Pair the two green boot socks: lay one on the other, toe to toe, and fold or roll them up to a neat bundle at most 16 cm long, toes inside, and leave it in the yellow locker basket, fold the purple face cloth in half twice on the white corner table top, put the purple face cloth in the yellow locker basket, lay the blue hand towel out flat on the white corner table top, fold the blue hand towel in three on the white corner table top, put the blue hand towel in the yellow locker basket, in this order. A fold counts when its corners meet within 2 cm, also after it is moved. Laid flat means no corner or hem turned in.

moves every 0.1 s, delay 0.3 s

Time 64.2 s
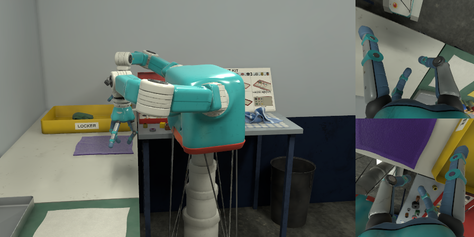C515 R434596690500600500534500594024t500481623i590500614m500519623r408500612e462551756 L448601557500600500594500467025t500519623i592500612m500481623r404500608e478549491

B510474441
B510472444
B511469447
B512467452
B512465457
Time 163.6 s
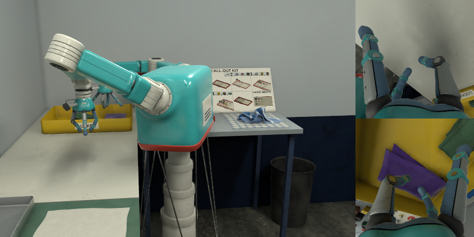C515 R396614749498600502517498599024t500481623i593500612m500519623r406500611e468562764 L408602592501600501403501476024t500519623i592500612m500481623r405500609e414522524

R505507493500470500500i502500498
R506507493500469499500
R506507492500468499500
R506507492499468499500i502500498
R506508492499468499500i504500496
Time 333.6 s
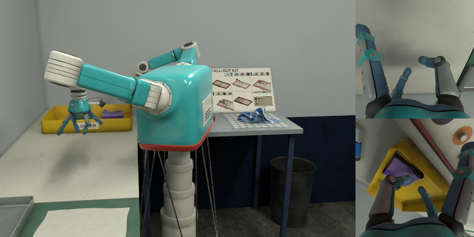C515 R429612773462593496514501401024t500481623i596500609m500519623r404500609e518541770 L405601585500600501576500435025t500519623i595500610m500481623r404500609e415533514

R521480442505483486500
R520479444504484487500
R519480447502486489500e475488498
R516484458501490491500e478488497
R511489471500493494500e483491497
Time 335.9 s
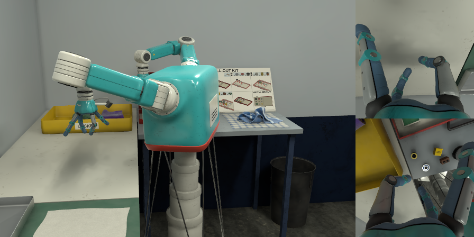C515 R455597723500600500557500418024t500481623i596500609m500519623r404500609e513534766 L414602583500600501576500435025t500519623i595500610m500481623r404500609e425533512

B434500498
B434500498
B435500498
B439500498
B446500498
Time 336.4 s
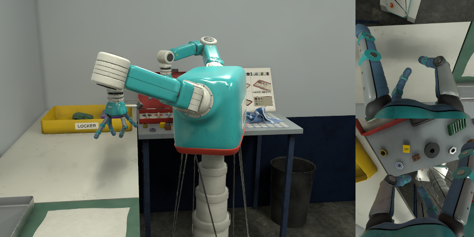C515 R486597714499600500557500418024t500481623i596500609m500519623r404500609e543534757 L445601574500600501576501435025t500519623i595500610m500481623r404500609e455533503

R500499500 B454500498
B463500498
B473500499
B484500499
B494500498
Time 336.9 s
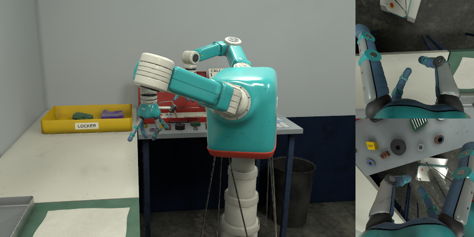C515 R518597706499600500557500418024t500481623i596500609m500519623r404500609e577534748 L476601566500600501575501434025t500519623i595500610m500481623r404500609e487533495

B500500495
B501500489
B500500483
B500499478
R502499500 B501499472
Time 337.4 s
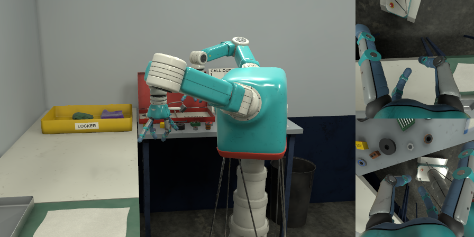C515 R524597705500600500556500417024t500481623i596500609m500519623r404500609e582534747 L481602565500600501575500434025t500519623i595500610m500481623r404500608e491533494

L499499501 B501498465
B501497459
B500496454
B500495450
B500493444
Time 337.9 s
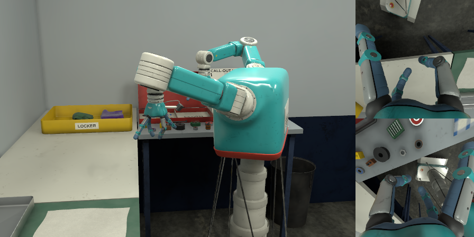C515 R533597708500600500549500413024t500481623i596500609m500519623r404500609e595534745 L478601573500600501569500427025t500519623i595500610m500481623r404500609e481533502

L500499501 B500492440
R501499500 B500490435
B501488431
B502486427
R500499501 B502485427
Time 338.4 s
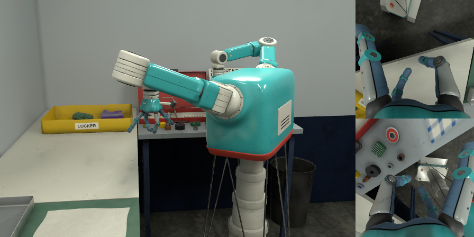C515 R553597713500600500531500405024t500481623i596500609m500519623r404500609e620534738 L473601591500600501554500416025t500519623i595500610m500481623r404500609e462533520

B501483427
B501480426
B501478424
L501499501 B501476422
B500474423
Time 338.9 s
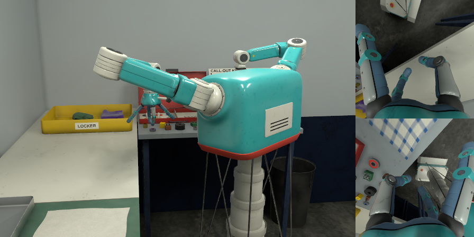C515 R582597714500600500504500400024t500481623i596500609m500519623r404500609e654534719 L471601618501600501528500404025t500519623i595500610m500481623r404500608e441533554

L500499500 B500471425
B500469424
R501499501 B500466424
B499464430
B499461434
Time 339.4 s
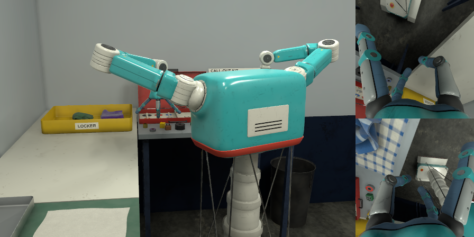C515 R613597706500600501473500404024t500481623i596500609m500519623r404500609e683534688 L478601650501600500497500400025t500519623i595500610m500481623r404500608e429533597

B499458437
B498456439
B498454442
B498451443
B499449440
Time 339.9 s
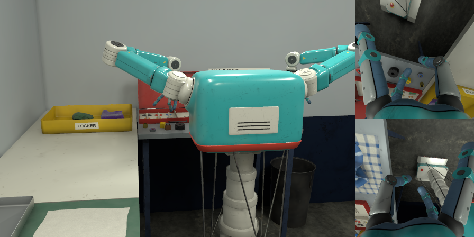C515 R641597689500600501443500418024t500481623i596500609m500519623r404500609e701534650 L495601679501600500465500406025t500519623i595500610m500481623r404500608e432533646

L501499500 B500447439
B502445434
B504444435
B507442446
B508441467
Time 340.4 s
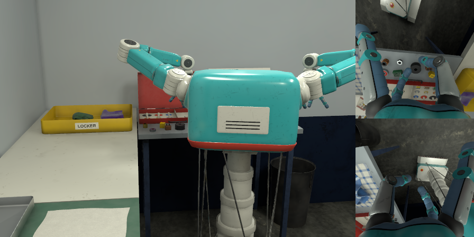C515 R656597671500600501426500433024t500481623i596500609m500519623r404500609e705534619 L512601695501600500445500417025t500519623i595500610m500481623r404500608e443533677

B507440475
L499499499 B506438480
B506437486
R500499501 B505436492
L499499500 B504435498
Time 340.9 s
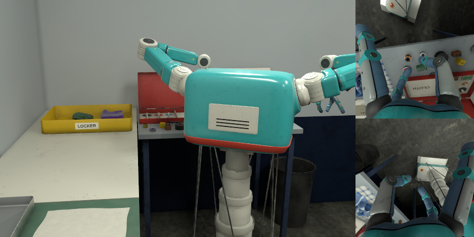C515 R668597650500600501412500453024t500481623i596500609m500519623r404500609e703534588 L534601708501600500426500432025t500519623i595500610m500481623r404500608e462533707

B503434499
B503434496
hold
B509434502
B521434506
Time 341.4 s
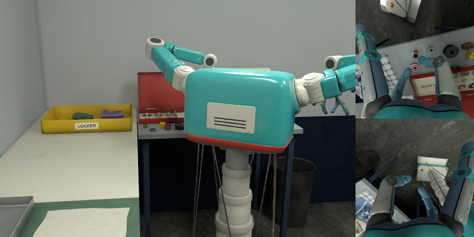C515 R670597646500600500409500459024t500481623i596500609m500519623r404500609e702534581 L540601712501600500422500437025t500519623i595500610m500481623r404500608e469533715

B535435515
B546436520
L500500502 B554437521
B560438522
B562439522
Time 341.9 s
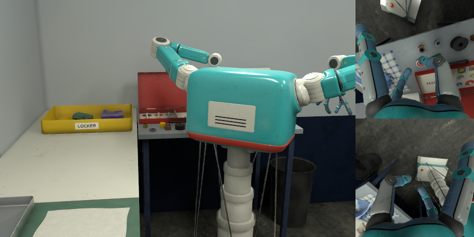C515 R676596648500600501407501463024t500481623i596500609m500519623r404500609e704534582 L548601719501600500419501441025t500519623i595500610m500481623r404500608e477533727

R500499501 B561440523
B556441523
B547442523
B536442523
B522442523
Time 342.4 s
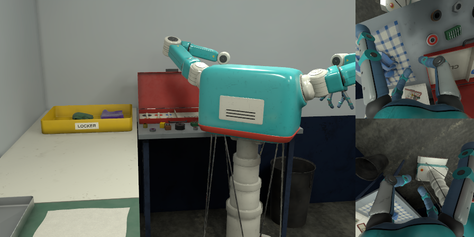C515 R690597675500600500407500463024t500481623i596500609m500519623r404500609e718534609 L563601747501600500419500441025t500519623i595500610m500481623r404500608e492533754

hold
hold
hold
hold
R502500499 L502499500
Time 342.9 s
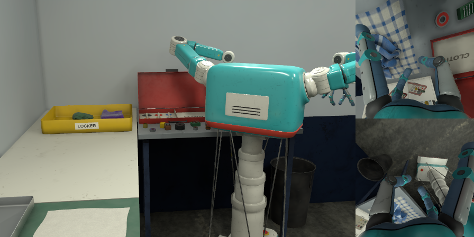C515 R697597690500600500408500461024t500481623i596500609m500519623r404500609e726534625 L568601759501600499420500439025t500519623i595500610m500481623r404500608e497533764

hold
hold
hold
L500499500
hold
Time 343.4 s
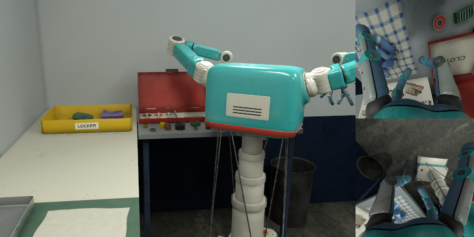C515 R696597691500600500408500460024t500481623i596500609m500519623r404500609e727534625 L567601758501600500421500439025t500519623i595500610m500481623r404500608e496533763

R497499500 L500499500 B500500498
R495499504 L505499503
R492501510 L511500509500494500500
R487503519500498500500 L511502512500477500500
R484505525500496500500 L511504514500465500500
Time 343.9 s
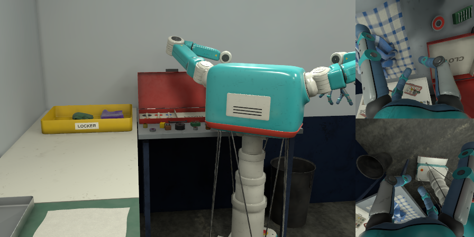C515 R696597692500600500409500459024t500481623i596500609m500519623r404500609e727534627 L566601759501600500422501438025t500519623i595500610m500481623r404500608e495533762

R482506526500495500500 L511505514500460500500e513499505
R482507523501496500500 L512504513500460500500e514498505
R483507523500496500500 L514504513500461500500e515499506
R483507525500496500500 L514505514500460500500e516500506
R482506525500496500500 L514505515501460500500
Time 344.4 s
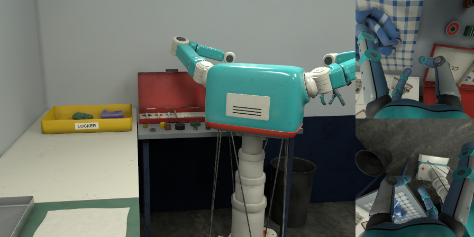C515 R689599701500600500410500455024t500481623i596500609m500519623r404500609e727532641 L573604765501600499455500411025t500519623i595500610m500481623r404500608e502534766

R481505525501496500500 L514504515501459500500
R481506525501496501500 L514504514500460500500
R481506526500496501500 L515505515500459500500
R482506526500496500500e486501532 L515505515501460500500e518499504
R482506525500496500500 L515504515501460500500e519498503
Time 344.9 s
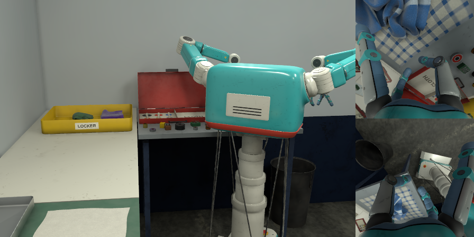C515 R680603715501600500414501449024t500481623i596500609m500519623r404500609e724533661 L581607773501600500528500404025t500519623i595500610m500481623r404500608e510534770

R482506525501496500500 L514503515501460500500e518499503
R482506525501496500500 L514504515500460500500e518501503
R482506526500496500500 L515504515500461500500
R481506526500496500500 L515505515501460500500
R481506526500496500500 L515504515501460500500
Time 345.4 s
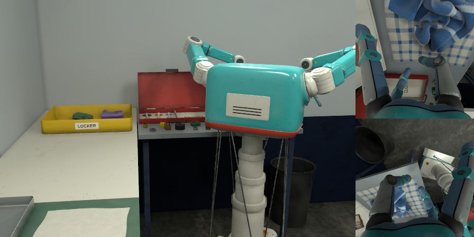C515 R670608730500600500418500442024t500481623i596500609m500519623r404500609e716534678 L589610782500600500586500449025t500519623i595500610m500481623r404500608e520534772

R481506526501496500500 L515504515501460500500
R480506526501496500500 L515505516501459500500
R479506528500495500500 L516505517500459500500e523503500
R478507531500495500500 L518505518500460500500
R478508532501496500500 L518505519501461500500
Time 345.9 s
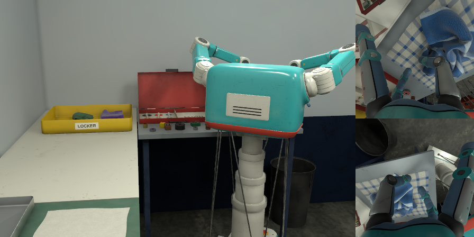C515 R660612744500600500423500436024t500481623i596500609m500519623r404500609e706539692 L597613791500600500598500521025t500519623i595500610m500481623r404500608e531536773

R478508531501497500500 L518506518501462500500
R480506527500497500500 L515505516501467500500
R485504520500497500500 L511503512501476500500
R491502512 L507501507500485500500
hold
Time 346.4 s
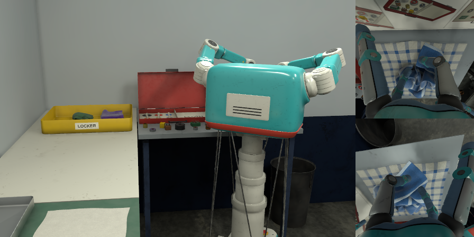C515 R648616761500600500428500431024t500481623i596500609m500519623r404500609e692546706 L607616801500600500558500582025t500519623i595500610m500481623r404500608e544539773

R499499500501500500500
hold
hold
hold
hold
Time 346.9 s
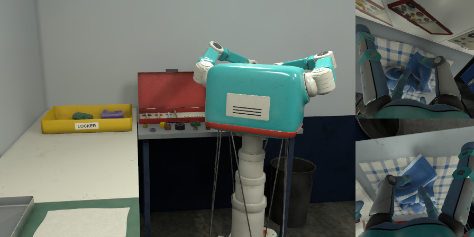C515 R644618767500600500430500429024t500481623i596500609m500519623r404500609e685549710 L610618805499600499535501594025t500519623i595500610m500481623r404500608e549542773

R500498499
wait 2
R502503497 L503504498
R505510496501500500500 L506511497501499499500
R510520495501500499500 L511520496502499499500
R513526494502500499500 L514527495502499499500
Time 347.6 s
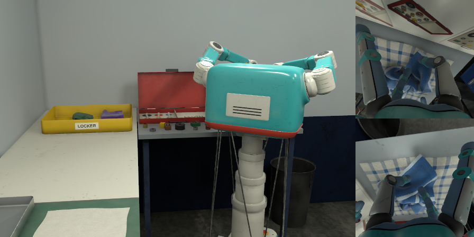C515 R644618767500600500430500429024t500481623i596500609m500519623r404500609e685549709 L610618805500600500536501593025t500519623i595500610m500481623r404500608e549542773

R511527494 L513529495502499499500
R508525495501500499500 L508526496
R503518498 L503518498
R500510499 L500511499
R499504499
